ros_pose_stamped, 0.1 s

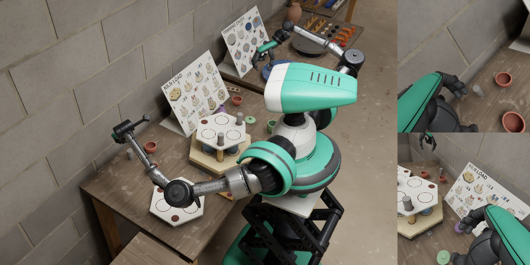R 378 -423 329, -18 29 -94, 86 50 -1, 42, tips 15 18 125, 23 75 126, 6 75 125, -10 40 66, -21 39 59. L 653 244 205, -9 -15 -98, -92 38 2, 55, tips 15 -11 124, 24 -82 125, 6 -82 125, -10 -40 66, -21 -39 60. Base. Camera -230 993 1322, 42 -60 -68, -82 -57 -1
right_pose: {position: {x: 0.3778, y: -0.4233, z: 0.3294}, orientation: {x: -0.491, y: -0.853, z: -0.083, w: 0.154}}
right_gripper: {position: 0.0418}
right_thumb: {thumb_x: 0.0152, thumb_y: 0.0184, thumb_z: 0.1247}
right_index: {index_x: 0.0233, index_y: 0.0749, index_z: 0.1259}
right_middle: {middle_x: 0.0060, middle_y: 0.0754, middle_z: 0.1252}
right_ring: {ring_x: -0.0102, ring_y: 0.0402, ring_z: 0.0660}
right_little: {little_x: -0.0215, little_y: 0.0388, little_z: 0.0594}
left_pose: {position: {x: 0.6531, y: 0.2437, z: 0.2051}, orientation: {x: 0.553, y: -0.828, z: 0.040, w: 0.079}}
left_gripper: {position: 0.0555}
left_thumb: {thumb_x: 0.0150, thumb_y: -0.0114, thumb_z: 0.1239}
left_index: {index_x: 0.0241, index_y: -0.0817, index_z: 0.1251}
left_middle: {middle_x: 0.0064, middle_y: -0.0821, middle_z: 0.1249}
left_ring: {ring_x: -0.0101, ring_y: -0.0402, ring_z: 0.0661}
left_little: {little_x: -0.0211, little_y: -0.0388, little_z: 0.0596}
base: {forward: 0.0000, left: 0.0000, turn_left: 0.000}

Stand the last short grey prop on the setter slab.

right_pose: {position: {x: 0.3766, y: -0.4230, z: 0.3110}, orientation: {x: -0.491, y: -0.853, z: -0.083, w: 0.154}}
right_thumb: {thumb_x: 0.0152, thumb_y: 0.0185, thumb_z: 0.1247}
right_middle: {middle_x: 0.0060, middle_y: 0.0751, middle_z: 0.1251}
right_ring: {ring_x: -0.0103, ring_y: 0.0403, ring_z: 0.0654}
right_little: {little_x: -0.0211, little_y: 0.0389, little_z: 0.0594}
left_pose: {position: {x: 0.6519, y: 0.2440, z: 0.1867}, orientation: {x: 0.553, y: -0.828, z: 0.040, w: 0.079}}
left_thumb: {thumb_x: 0.0151, thumb_y: -0.0115, thumb_z: 0.1239}
left_index: {index_x: 0.0241, index_y: -0.0818, index_z: 0.1252}
left_ring: {ring_x: -0.0102, ring_y: -0.0408, ring_z: 0.0653}
left_little: {little_x: -0.0216, little_y: -0.0388, little_z: 0.0597}
